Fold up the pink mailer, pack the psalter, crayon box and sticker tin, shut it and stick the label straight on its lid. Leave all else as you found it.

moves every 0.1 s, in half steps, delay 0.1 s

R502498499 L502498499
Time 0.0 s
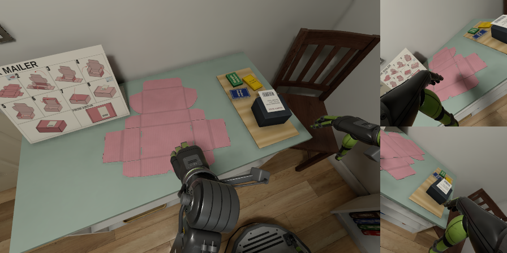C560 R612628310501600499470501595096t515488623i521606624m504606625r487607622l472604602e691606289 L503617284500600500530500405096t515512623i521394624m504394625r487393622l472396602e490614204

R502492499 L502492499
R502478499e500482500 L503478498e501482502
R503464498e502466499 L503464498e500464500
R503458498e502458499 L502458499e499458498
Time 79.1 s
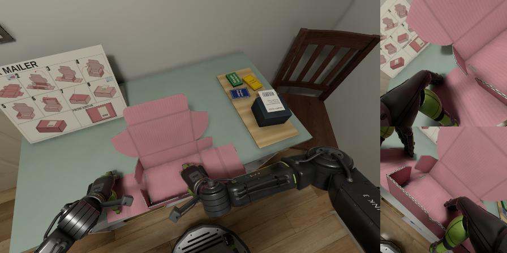C560 R502662280502599489453510587096t516493623i521606624m504606625r487607622l472604602e588607282 L435663275503599490528490404096t515513623i522393624m504394625r488393622l472396602e405597190

Li500501501
hold
hold
hold
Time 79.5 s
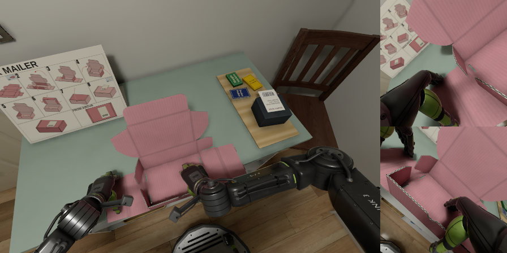C560 R502662280502599489453510587096t516493623i521606624m504606625r487607622l472604602e588607282 L435663275503599490528490404096t515513623i521395624m504394625r488393622l472396602e405597190

Lm500505501
hold
Li499499500
hold
Rm500497501
hold
Lm500504501
Rm500497501
Rm500497501
Rm500497501
Rm500497501
Rm500497501
Rm500497501 Lm499504500
Rm500497502
Rt501500500
Li501501500m499504501
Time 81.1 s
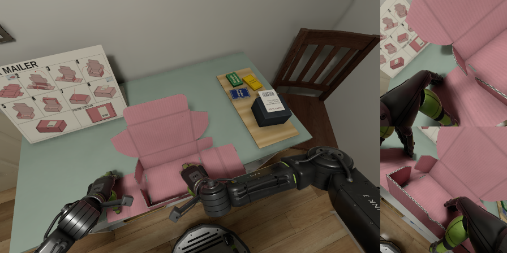C560 R502662280502599489453510588096t516493623i521606624m504606626r487607622l472604602e588607282 L435663275503599490528490404096t515513623i521394624m504394625r488393622l472396602e405597190

Le503510498
Rt500498500 Le513530490
Rt499496500m500498500 Le520542486
L501502495i500501501e522546487
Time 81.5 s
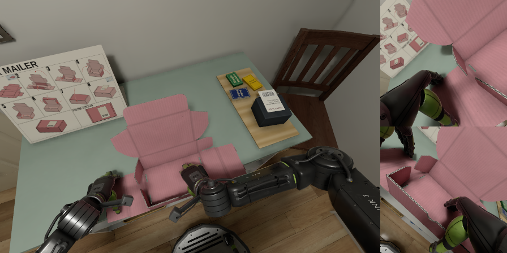C560 R502662280502599490453510588096t516491623i521606624m504606626r487607622l472604602e588607282 L435663275503599490528489404096t515513623i521394624m504394625r488393622l472396602e407602188

Rt499497499 Li500502501m500504502e527548487
Li500501500e530548487
L500502496i500501500e533550490
Rt500499500 Le538552490
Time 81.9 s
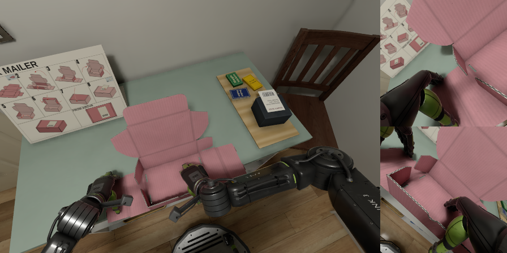C560 R502662280502599489453510588096t515488622i521606624m504606625r487607622l472604602e588607282 L435663275503599490528489404096t515513623i521395624m504394626r488393622l472396602e413613185

Li500499500e542552492
Rt500500501 Le545550494
Lm499503500e549550497
L500504496e538536498
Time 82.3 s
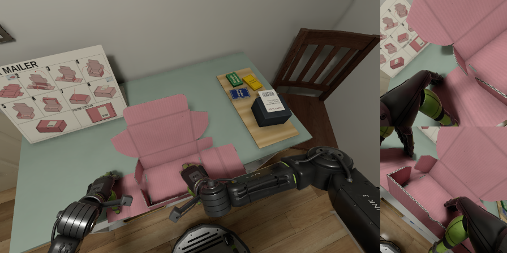C560 R502662280502599489453510587096t515486623i521606624m504606625r487607622l472604602e588607282 L435663275503599490527489404096t515513623i521394624m504394626r488393622l472396602e423623183

Rt500502501 Le519516501
hold
hold
Rt500502501
L500500496
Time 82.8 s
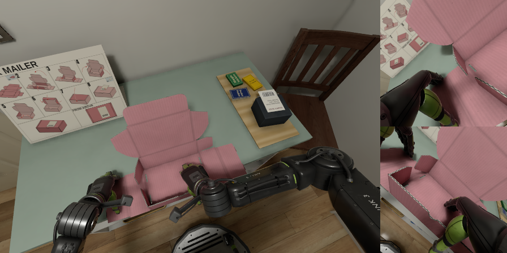C560 R502662280502599489453510587096t515487623i521606624m504607625r487607622l472604602e588607282 L435664275503599490527489404096t515513623i521394624m504394625r488393622l472396602e425625183

R502512499 L497478495m500503501
R503522498m499497500 L495452491
R505524497 L498456485513504490500m500499500
Rm500499501 L505482476527510479500m500497499
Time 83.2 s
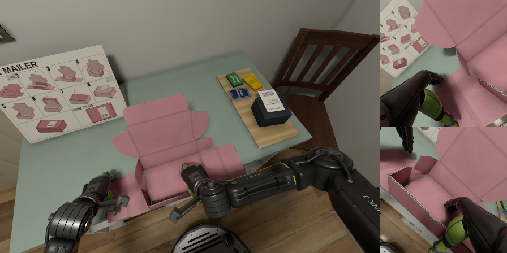C560 R501663280501600491452508588096t515487623i521606624m503605624r487607622l472604602e588608282 L434657273506600493526491404096t515513623i521394624m504397626r488393622l472396602e423623181

Rt501502501 L501498469535512473500
R505520497 L493502472537514472500
Rm501500503 L483502475537514472500
L477502481537514472500
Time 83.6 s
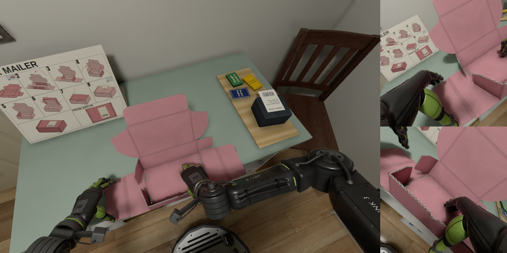C560 R501663280501600492453508588096t515487623i521606624m503606624r487607622l472604602e588608282 L434657267527595518517514402096t515513623i521394624m504394625r488393622l472396602e421619160

Rt500503501 L473502486537512472500e501482451
L471502489535510473500e533520469
Rm502500502 L471502489535512473500e564556491
L471504487538514473500e572568512
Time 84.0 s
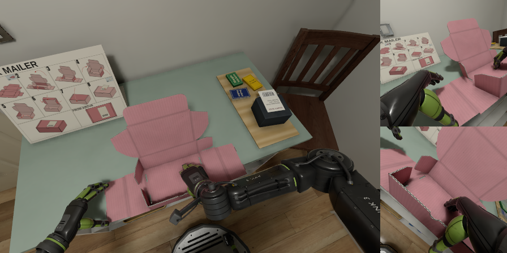C560 R501663280501600492453507588096t515488623i521606624m503605625r487607622l472604602e588608282 L428657265544582536514534407096t515513623i521394624m504394625r488393622l472396602e423618153

Rm502501502 L476510486539514472500
Rt500501500 L478516490539514472500
L483528494536512474500
L490546499531510477500
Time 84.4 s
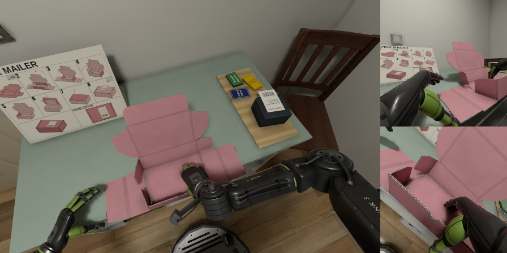C560 R501663280501600493453507588096t515489623i521606624m504605626r487607622l472604602e588608282 L423660262565554553516558420096t515513623i521394624m504394625r488393622l472396602e438633162

L517538509520508486500
Rt500499500m502503501 L551516524509504495500
Rt500498500 L553502523
Rm502504501
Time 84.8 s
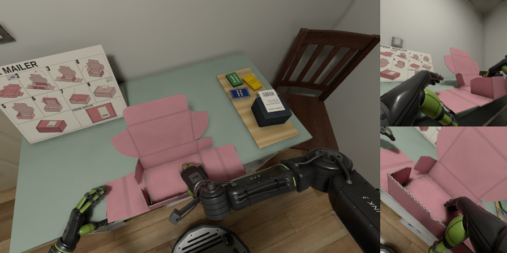C560 R501663280501600493453507588096t515487623i521606624m504605626r487607622l472604602e587608282 L431665265570544556517565426096t515513623i521394624m504394625r488393622l472396602e444637169

Rm502504501 L506482503
Rt499501500 L506456503
Rt499502501 L514436508497504502500
Rt499503501 L524430514493510504500e474482478
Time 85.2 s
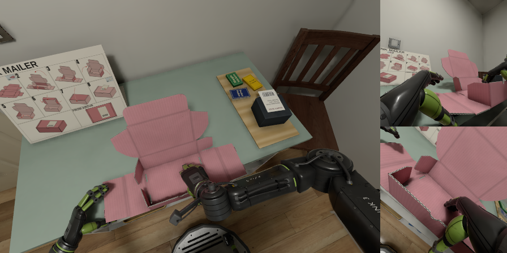C560 R502663280501600493453507588096t515485622i521606624m504607626r487607622l472604602e588608282 L433656266571546554516565425096t514513623i521394624m504394625r488393622l472396602e443636165

Rt499504501 L537430520492516507500t501499500e463478489
L545432525492520509500e461478500
Rt500503501m503502500 L556436528491522512500e459478512
L566442531492524514500t502499501e459478521
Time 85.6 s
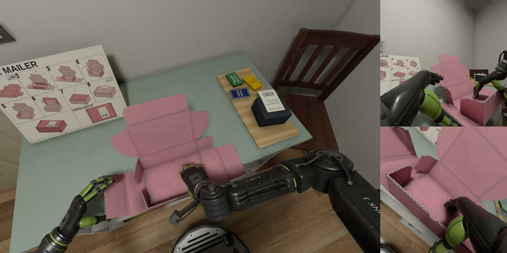C560 R501663280501600493453506588096t515488623i521606624m504607625r487607622l472604602e587608282 L442642270574554541500560420096t514513622i521394624m504394625r488393622l472396602e435631165

L576452532491524517500
Rm503502501 L584466532491524517500
L585480531491522517500t502497501
L581490532491518517500t502494502i500503501m500503500r500502500l500502501
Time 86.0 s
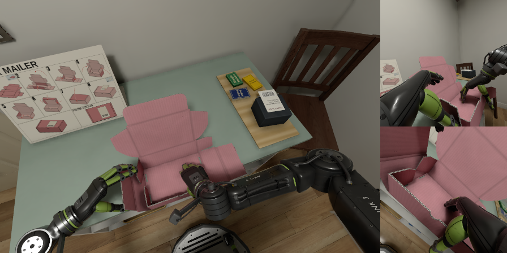C560 R501663280501600493453507588096t515489623i521606624m504606625r487607622l472604602e587608282 L460634276573565523478553419096t515513623i521394624m504394625r488393622l472396602e428628174

Rt500500499 L530490515491520521500t501494502r500503500
Rt500499499 L452484493492524530500t500493502i500503501m500502500r500501500l499500500
Rm501502502 L401482481493526536500t499494502i500503501r500507500l500505503
Rt500498500m501503502 L392484477495526535500t499491502i500505502m500502501
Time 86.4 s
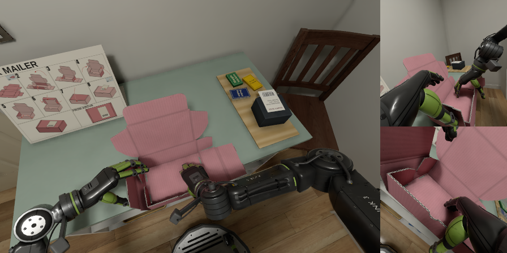C560 R502663281501600493453507588096t515489623i521606624m505606625r487607622l472604602e587608282 L454632275559580507453541422095t516507625i521398625m504396625r488396622l472398603e419619183

L399490478499528533500t499491502i500505502
L405498476506530531500t500492501i500505501
L408504477511532531500t500494501m500501500
Rm502504501 L412508477513532530500t500504498i500500499m500504500r500504500l500504502
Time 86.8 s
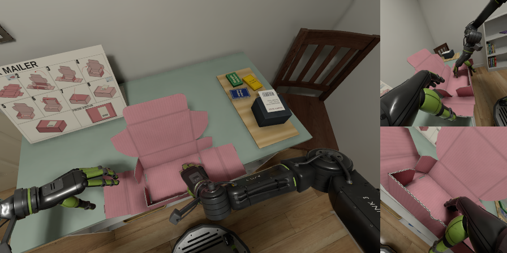C560 R501663280501600493453507588096t515487623i521606624m504606625r487607622l472604602e587608282 L434631270542591499432531434081t515497627i521404627m504398626r488402622l472403606e413611186

L424520477512526521500t500499498i500507499m500510500
Rt500501500 L440536480512516509500t500498498i500507499m500511500r500505500l500505502
L456546484514512501500t500494499i500508499m500511499r500510500l500504502
L467546487515512498500t500499500i500499500m500500499r500506500
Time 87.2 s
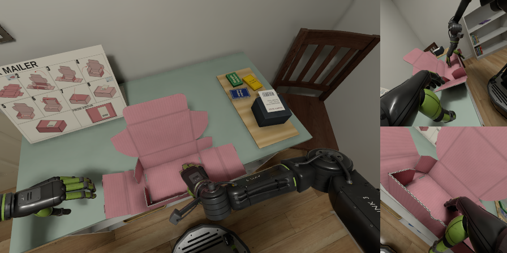C560 R501663280501600493453507588096t515488623i521606624m504606625r487607622l472604602e587608282 L418637264530595503418527449071t515496625i521411626m504408626r488407622l472407608e410607188

Rm502505500 L477548492516512495500t500488500i500505500m500503500r500507500l500505501
L487552498516512495500t500496500i500505500m500506500r500504500l500505500
L498564501513510499500t500491499i500510499m500512500r500505500l500508500
L506578503511508498500t500498500i500503500m500510500r500505500
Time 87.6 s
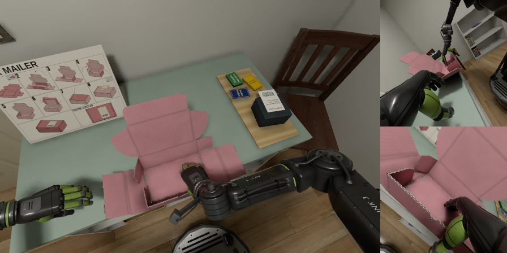C560 R501663280501600493453507588096t515488623i521606624m504606625r487607622l472604602e587608282 L414651263534593512415536462056t515488625i521417626m504416625r488416622l473417611e413611189

L516566507506506499500t500497500i500505500m500505500r500505500
Rm502505501 L525534511t500498500m500501500r500504500l499499499
L538498513499500505500i500502500m500499500
L551470516495500512500t500500499r499500500l500499500e496500477
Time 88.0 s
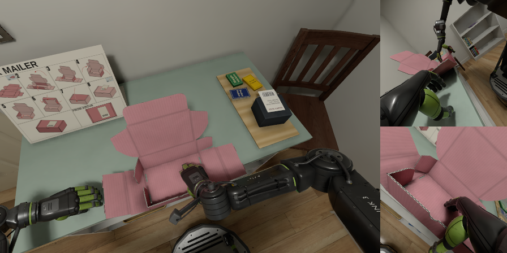C560 R501663280501600493453507588096t515488623i521606624m504606625r487607622l472604602e587608282 L419659265534593514414536465048t515484624i521422626m504421625r488421622l472419609e416615190

L554452517491500521500t500505500i500495500m500495500r500495500l500496500
L550450515488498528500t500502500i500499500m500499500r500498500l500498500
Rm502506501 L547450517489498529500t500508500i500493500m500492500r500493500l500494500
L547450517489500529500t500501500i500499500m500497500r500499500l501498500
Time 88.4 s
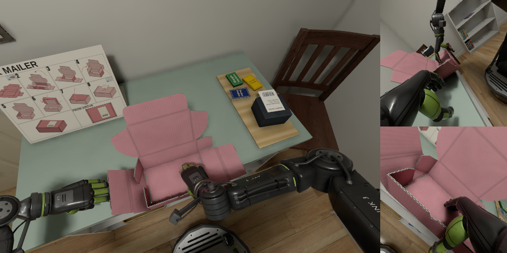C560 R501663280501600493453507588096t515488623i521606624m504606625r487607622l472604602e587608282 L429649268515599507409517463054t515488624i521419626m504418625r487417622l472415610e414612188

L553452520491506524500t500504500i500496500m500494500r500497500l500497500
L563456526493510516500t500501500i500500499m500498500r500500499l500500499
L567468528498510504500t500501500
L563484526500506493500t500498500i500501500r500501500
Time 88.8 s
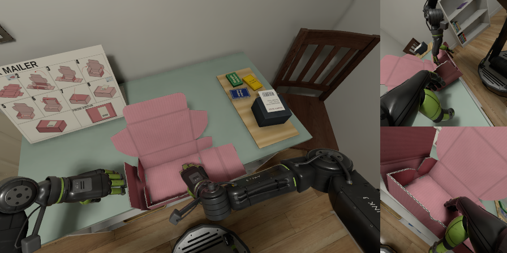C560 R501663280501600493453507588096t515488623i521606624m504606625r487607622l472604602e587608282 L442640272503600501405504468061t515491624i521416625m504414625r487415621l472413609e414610197

L559498521503504485500t500496500i500502501m500501500r500501500l500501500
L553506520505502481500t500491500i500504501m500502500r500503500l500503501
L551512519507500475500t501484498i500508499m500504499
Rm501507500 L548516518506500471500t501476496i500513498m500506499l500502500
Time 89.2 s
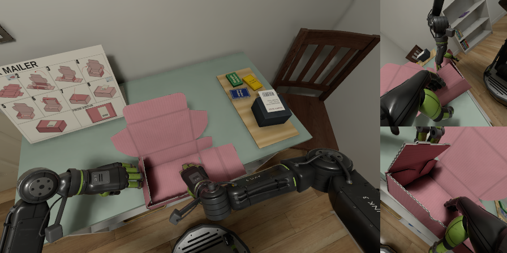C560 R501663280501600493453507588096t515488623i521606624m504606625r487607622l472604602e587608282 L454641277518598504407518469047t515482624i521420626m504419625r487418621l472416609e419615200

L535514512506500478500t500505500i500499500m500500501
L517506506503500489500
Lm500494502
Li500494501m500494501
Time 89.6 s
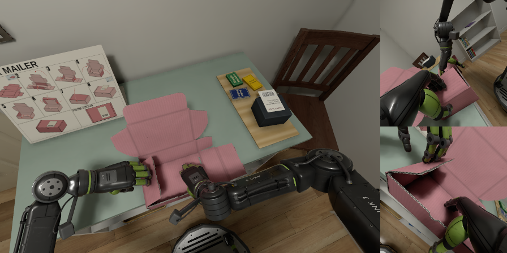C560 R501663280501600493453507588096t515488623i521606624m504606625r487607622l472604602e587608282 L459642278528596507409529470047t515485624i521423625m504422625r487419621l472416609e422618200

Rm502507500 Li500494500
Li500494500m500495500
Li500494500m500495501
Li500494500
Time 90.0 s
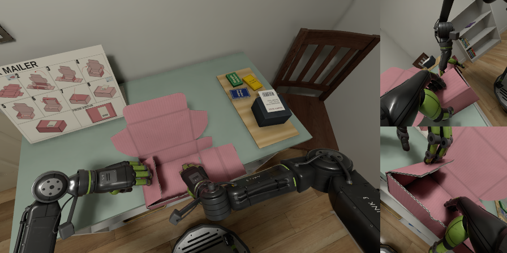C560 R501663280501600493453507588096t515488623i521606624m504606625r487607622l472604602e587608282 L459642278528596507409529470053t515487624i521420625m504419625r487419621l472416609e422618200

hold
hold
Rm503507500
Li500498500m500498500
hold
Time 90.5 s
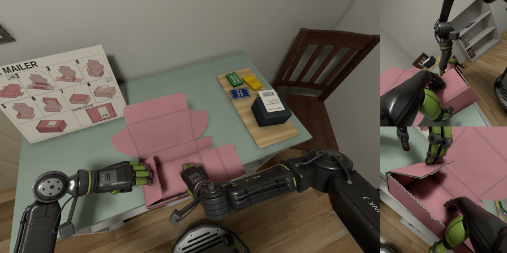C560 R502663280501600493453507588096t515488623i521606624m504606625r487607622l472604602e587608282 L459642278528596507409529470054t515487624i521418625m504418625r487419621l472416609e422618200

Li500499500
hold
Li500499500m500499500
hold
Li500500501
hold
Lm501500500
Lm500501500
Li500500499m500502500
Rm502506500
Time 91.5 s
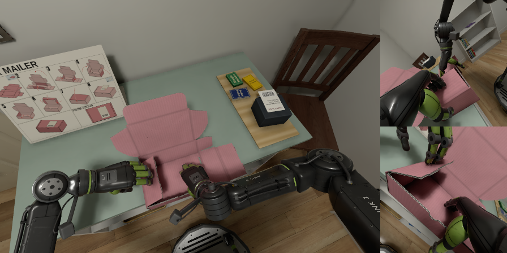C560 R502663280501600493453507588096t515488623i521606624m504607625r487607622l472604602e587608282 L459642278528596507409529470054t515487624i521418626m504418625r487419621l472416609e422618200

hold
hold
Li500501500
hold
Rm501506500
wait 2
